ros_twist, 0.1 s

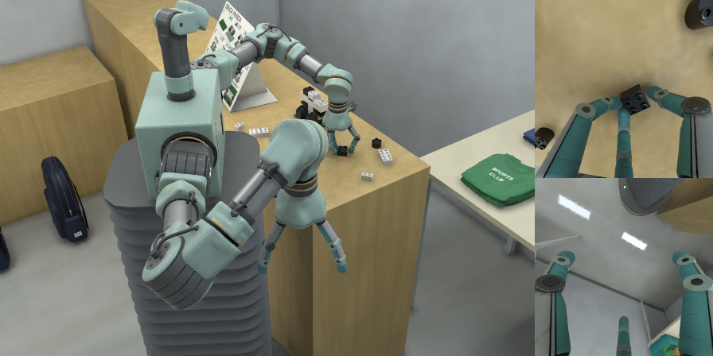R 278 -441 1291, 0 0 -100, 89 46 0, 142, tips 0 -82 147, 71 41 147, -71 41 147. L 440 369 969, 0 0 -100, 98 -20 0, 29, tips 0 46 146, 10 -6 147, -10 -5 146. Base. Camera 240 -1233 2048, -2 80 -59, 100 -2 -5

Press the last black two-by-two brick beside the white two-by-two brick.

right_twist: {linear: {x: 0.000, y: 0.000, z: 0.000}, angular: {x: 0.00, y: 0.00, z: 0.00}}
right_gripper: {position: 0.142}
right_thumb: {thumb_x: 0.000, thumb_y: 0.000, thumb_z: 0.000}
right_index: {index_x: 0.000, index_y: 0.000, index_z: 0.000}
right_middle: {middle_x: 0.000, middle_y: 0.000, middle_z: 0.000}
left_twist: {linear: {x: 0.000, y: 0.000, z: 0.000}, angular: {x: 0.00, y: 0.00, z: 0.00}}
left_gripper: {position: 0.028}
left_thumb: {thumb_x: 0.000, thumb_y: -0.038, thumb_z: 0.000}
left_index: {index_x: 0.000, index_y: 0.000, index_z: 0.000}
left_middle: {middle_x: 0.000, middle_y: 0.000, middle_z: 0.000}
cmd_vel: {linear: {x: 0.000, y: 0.000}, angular: {z: 0.00}}
